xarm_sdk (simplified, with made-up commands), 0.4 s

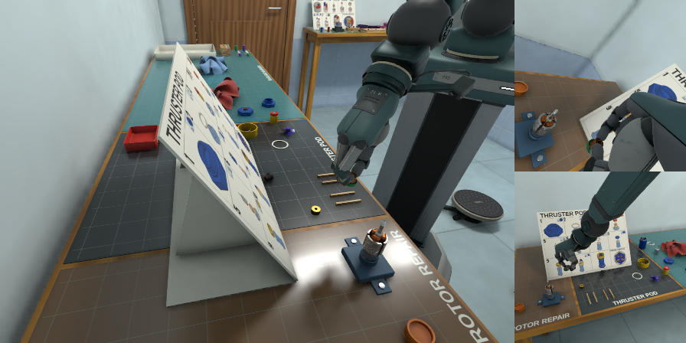R 663 -61 123, 7 -1 -100, 99 -12 7, 2, tips 18 34 106, 19 57 108, 6 44 63. Base. Camera 1003 28 370, -63 -50 -59, -63 77 2
arm.set_servo_cartesian([662.7, -61.3, 122.8, 176.1, 0.2, 83.0])
arm.set_gripper_position(16)
arm.move_thumb(17.7, 33.7, 106.3)
arm.move_index(18.5, 56.9, 108.1)
arm.move_middle(6.3, 44.2, 63.1)
base.move(0.0, 0.0, 0.0)

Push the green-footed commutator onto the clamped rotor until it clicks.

arm.set_servo_cartesian([686.2, 3.1, 118.0, 175.9, 0.0, 88.9])
arm.set_gripper_position(0)
arm.move_thumb(17.9, 38.4, 103.8)
arm.move_index(19.6, 51.2, 105.3)
arm.move_middle(6.3, 43.7, 63.7)
base.move(0.2, 0.0, 0.0)
